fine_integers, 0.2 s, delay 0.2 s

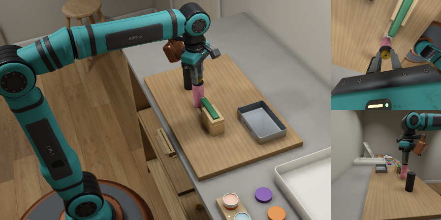R 534 -123 150, 0 0 -100, -92 -38 0, 25. Camera -154 -1069 1033, 38 65 -65, 81 -57 -10
53373,-12345,15036,-26100,17427,-52,2489

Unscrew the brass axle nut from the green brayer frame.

53419,-12327,15151,-29588,10504,-1,3989
